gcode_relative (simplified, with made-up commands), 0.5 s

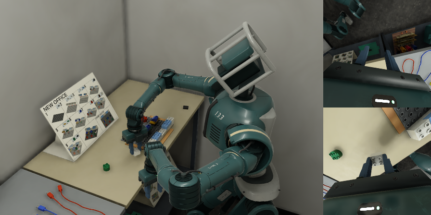R 457 -149 66, 0 0 -100, -83 -56 0, 31. L 366 161 107, 0 0 -100, 81 58 0, 46. Base. Camera 350 1147 1103, -1 -85 -52, -100 1 1

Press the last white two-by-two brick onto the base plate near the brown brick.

T1 G91 G1 X-7.1 Y-96.7 Z-4.3 A0.2 B0.3 C19.8 S0.0
